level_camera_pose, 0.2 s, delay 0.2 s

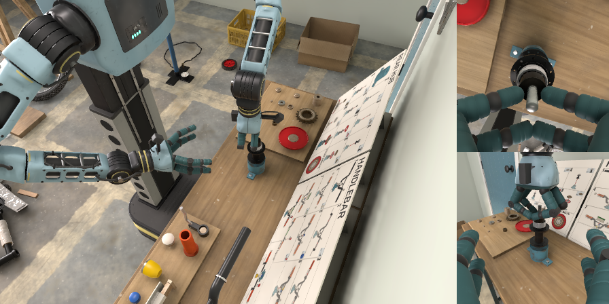R -131 731 570, 91 17 37, 37 1 -93, 112, tips 19 -66 131, 19 66 131, -19 66 131, -19 -66 131. L 13 769 619, -1 100 1, -16 1 -99, 14, tips 19 15 109, 19 -16 109, -19 -7 105, -19 7 105. Base. Camera 905, -5 80 60, 100 7 0
R467683392591517537537501407112t500500500i500500500m500500500r500500500 L503692405499600501484501401014t500500500i500500500m500500500r500500500 B500500500

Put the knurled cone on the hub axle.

L506692408500600502406501465000t500494497i500510494m500502499r500498499
